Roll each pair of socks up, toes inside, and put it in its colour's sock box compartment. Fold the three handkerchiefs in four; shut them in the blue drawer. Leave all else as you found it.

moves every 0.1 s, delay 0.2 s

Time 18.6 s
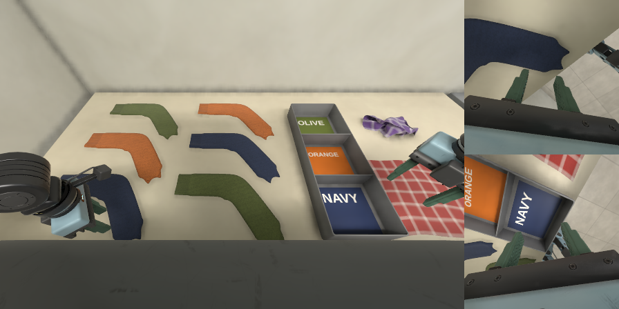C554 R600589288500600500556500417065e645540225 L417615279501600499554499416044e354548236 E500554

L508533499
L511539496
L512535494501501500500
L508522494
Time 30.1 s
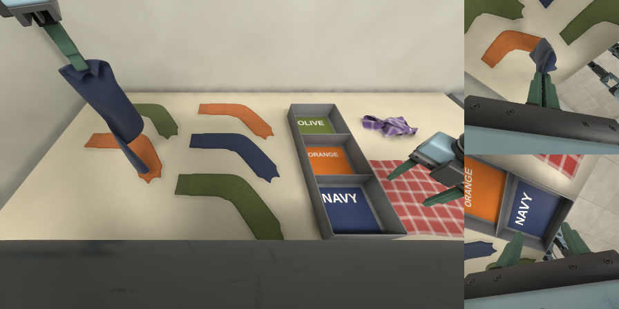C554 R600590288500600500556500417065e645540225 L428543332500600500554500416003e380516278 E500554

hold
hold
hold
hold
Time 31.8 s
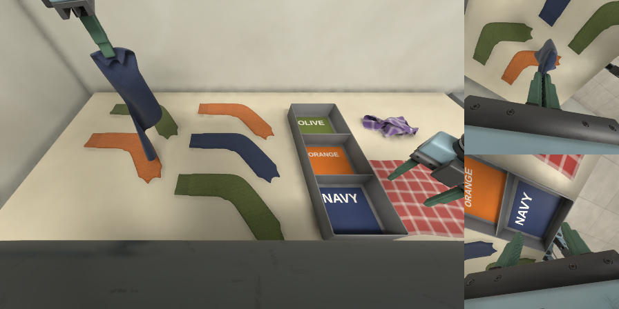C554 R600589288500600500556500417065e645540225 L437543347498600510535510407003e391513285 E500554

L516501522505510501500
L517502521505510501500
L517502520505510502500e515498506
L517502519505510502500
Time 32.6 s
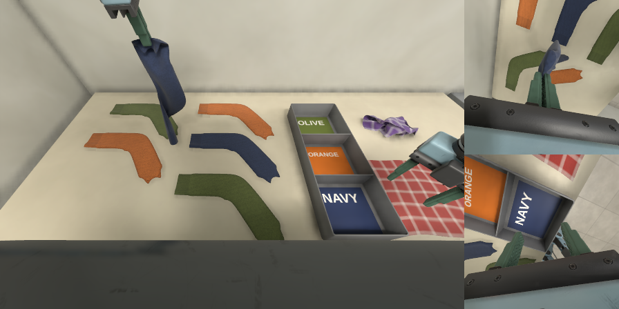C554 R600589288500600500556500417065e645540225 L452545366500597525504525403003e407514294 E500554

L519515517504509503500
L519516516504509503500
L519517513504508502500
L519516511503506502500
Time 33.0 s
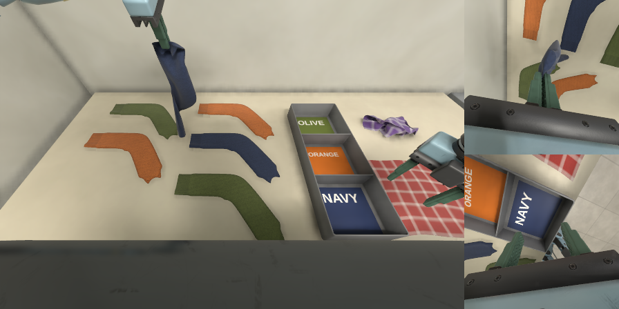C554 R600589288500600500556500417065e645540225 L461551373501595531490531405003e415517297 E500554

L519516508502503500500
L520517506501500499500
L520518504500499498500
L521518503500498498500
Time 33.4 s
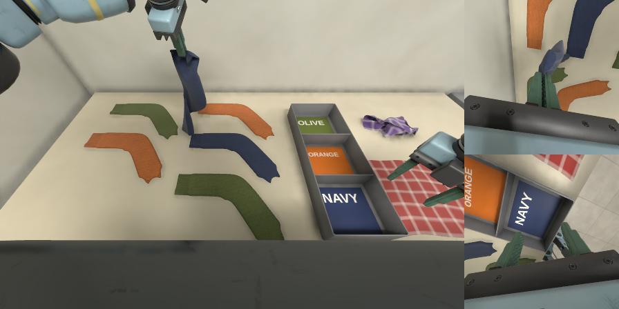C554 R600589288500600500556500417065e645540225 L468557377501594534482534408003e419520299 E500554

L520518502500498498500
L521519501500499498500
L520519499500499497500
L521520497500499497500
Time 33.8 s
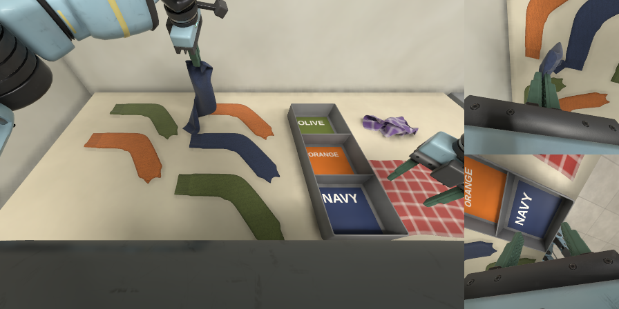C554 R600589288500600500556500417065e645540225 L478566379503594534486534407003e427525302 E500554

L521520495500498498500
L521521494500498498500
L517517494
L511512495500500499500
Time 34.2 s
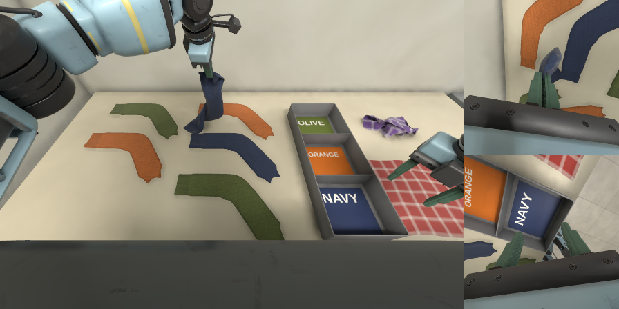C554 R600589288500600500556500417065e645540225 L487574377506594534490534407003e430530303 E500554

L506506497
hold
hold
hold
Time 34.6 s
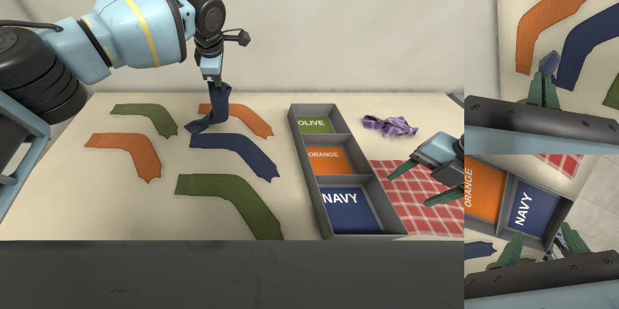C554 R600589288500600500556500417065e645540225 L491579375507594534491535407003e431532303 E500554

hold
hold
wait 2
L503503497499498500500
L507507493498497499500e503499500
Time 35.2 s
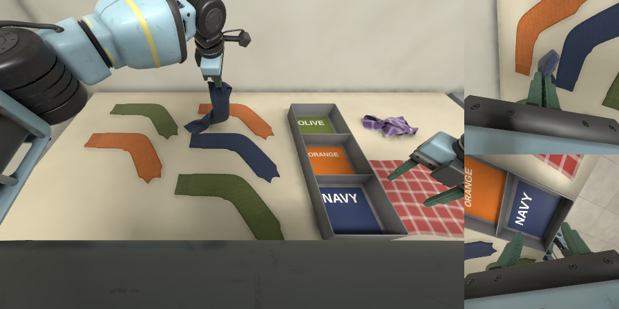C554 R600589288500600500556500417065e645540225 L491579375507594534490535407003e431532303 E500554

L512511489497496499500
L514513487496494498500
L514516485496494498500
L514515485496494498500
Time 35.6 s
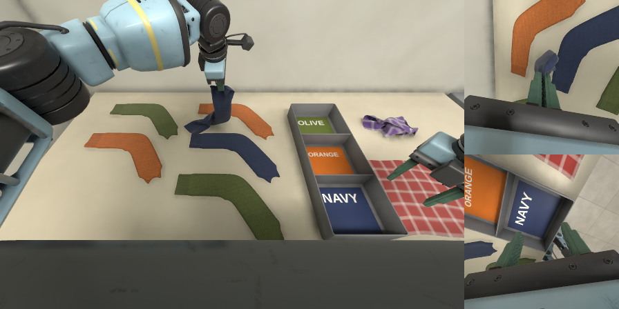C554 R600589288500600500556500417065e645540225 L494582373507595532495532405003e432532303 E500554

L515515485495494498500
L515515485495494498500
L514516485496494498500
L514516485496494498500
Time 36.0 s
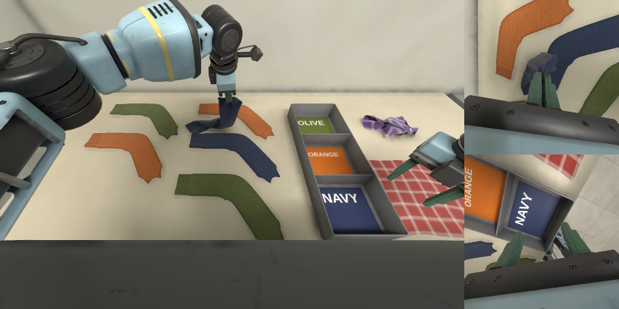C554 R600589288500600500556500417065e645540225 L500588366507596526504526404003e435535304 E500554

L513516485496494498500
L513516484495493498500
L513515485496493499500
L514516485496493499500e510505500
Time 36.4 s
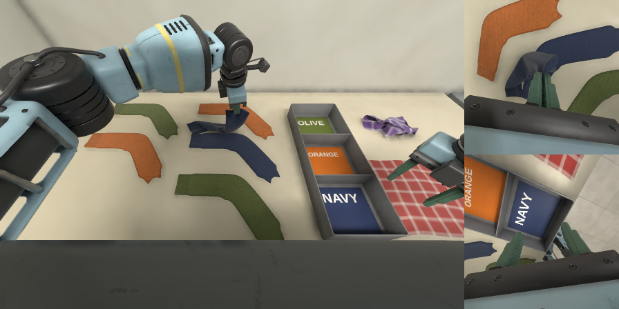C554 R600589288500600500556500417065e645540225 L506595359507598521514520403003e438539304 E500554

L514516485496493500500
L512516485497493500500
L512516485497493500500
L512517485496493500500
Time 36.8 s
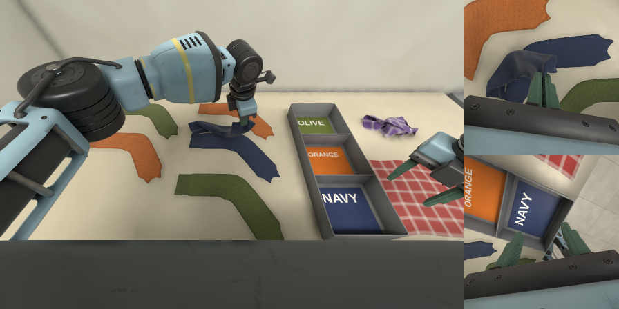C554 R600589288500600500556500417065e645540225 L512603352506599515525513404003e443543304 E500554

L513517484496493500500
L513517484497493499500
L512517485497493499500
L512517485496494500500
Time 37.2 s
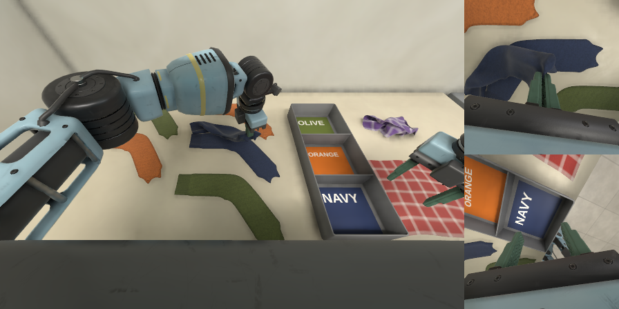C554 R600589288500600500556500417065e645540225 L517609346504599511534509406003e446546303 E500554

L512517485496494500500
L512517485497493500500
L511517486497494500500
L510518486497496501500e511507497
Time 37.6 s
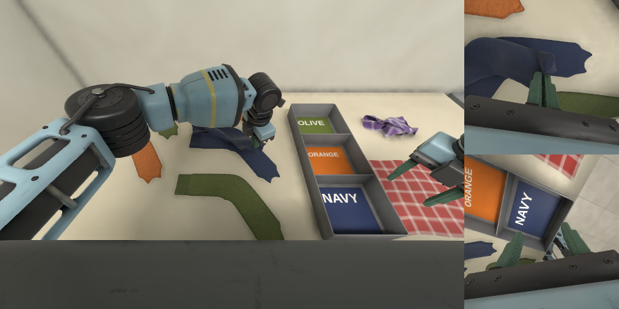C554 R600589288500600500556500417065e645540225 L522616339504600507543504410003e450551302 E500554

L511518486498497501500
L511518486498496501500
L510518485498496501500
L509518486498497501500
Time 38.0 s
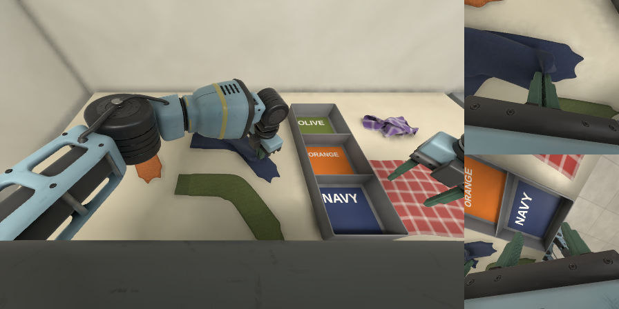C554 R600589287500600500556500417065e645540225 L526624333502600503549502413003e455554301 E500554

L508515489498498501500
L505510493499498501500
L503505496
L501502498
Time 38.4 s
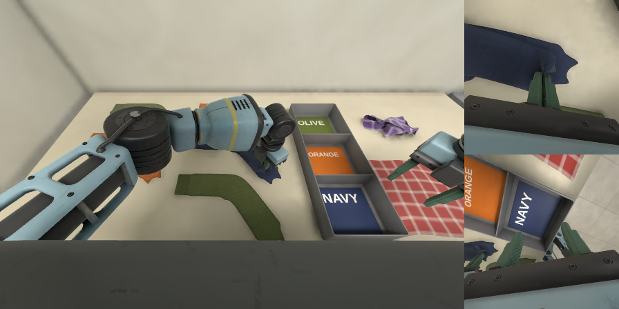C554 R600589288500600500556500417065e645540225 L530631327500600500553500415003e460559298 E500554

hold
hold
hold
hold
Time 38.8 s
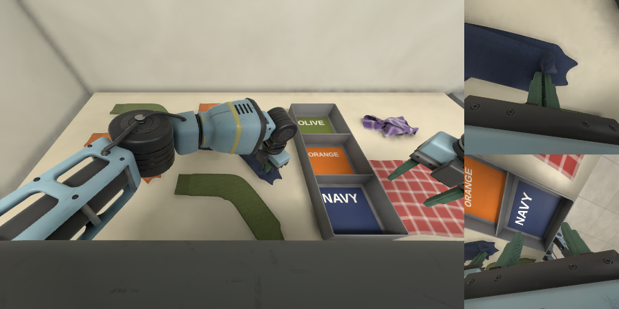C554 R600589288500600500556500417065e645540225 L531632326500600500554500416003e461560298 E500554

L502502498
L504505495
L505506493
L505505494
L503503496
L501502498
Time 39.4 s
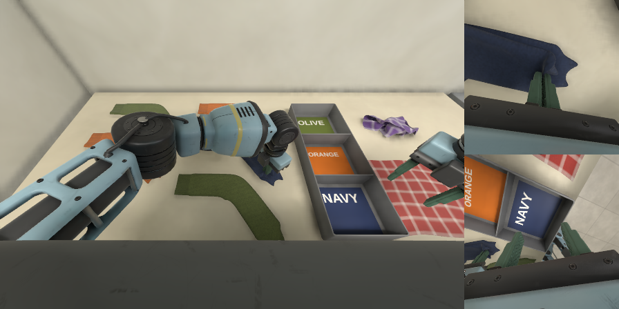C554 R600589288500600500556500417065e645540225 L532634324500600500554500416003e462561298 E500554

hold
hold
L500500500499500500519
hold
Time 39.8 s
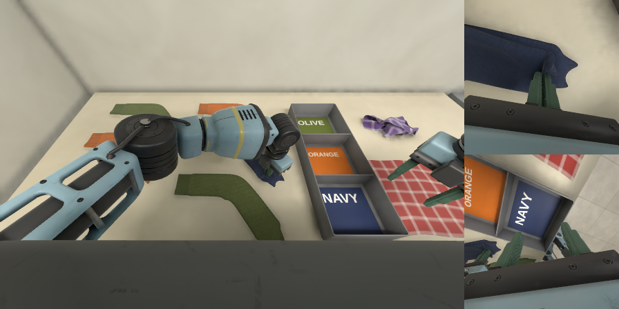C554 R600589288500600500556500417065e645540225 L533635323500600500554500416003e462561297 E500554

hold
hold
hold
hold
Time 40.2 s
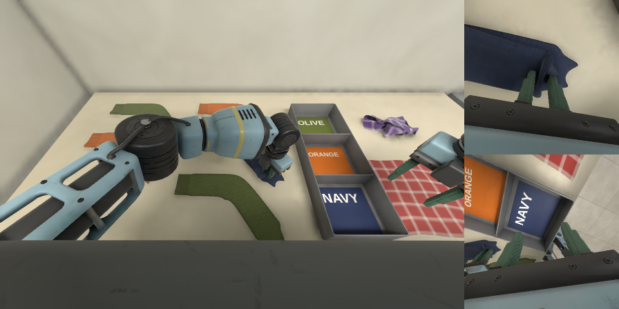C554 R600589288500600500556500417065e645540225 L533635323500600499554500416022e462561297 E500554

L500500500500500500518
hold
hold
hold
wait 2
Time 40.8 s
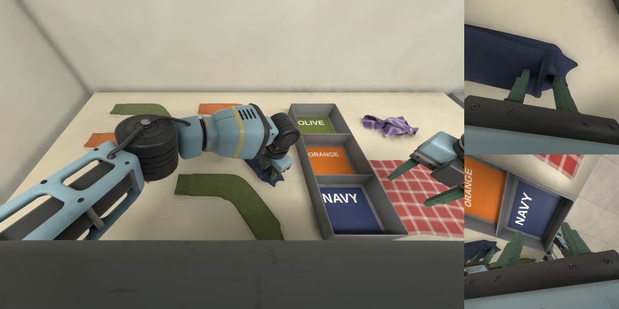C554 R600589288500600500556500417065e645540225 L533635323500600499554500416040e462561297 E500554

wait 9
L500489500
L499478500500500500503
L497467500e491479506
L494462500e488476507
L490462500e484477507
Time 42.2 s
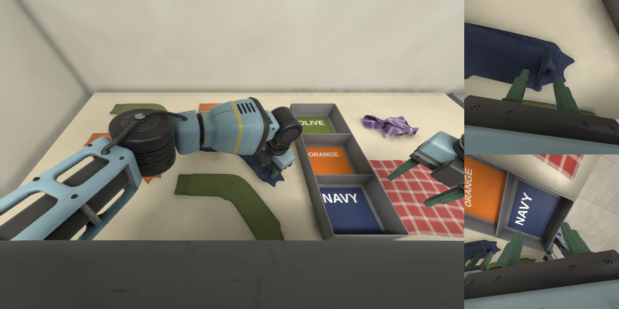C554 R600589288500600500556500417065e645540225 L532627323500600499554500416043e460557299 E500554

L485468498
L477471498
L469474498
L462475498
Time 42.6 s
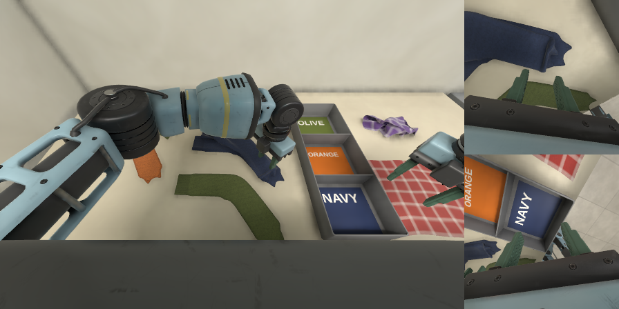C554 R600589288500600500556500417065e645540225 L527614323500600500554500416043e455550302 E500554

L458477497e455485503
L454480497e452485500
L452482497500500500500e452488497
L452485497e453491494
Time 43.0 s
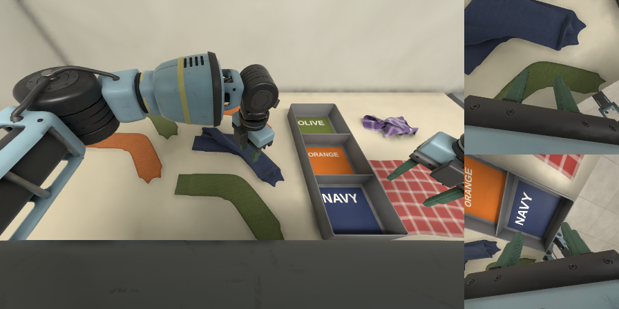C554 R600589288500600500556500417065e645540225 L508602322500600500554500416043e433542304 E500554

L454487497e457493492
L457490497e460495490
L458492498e462495488
L458493498
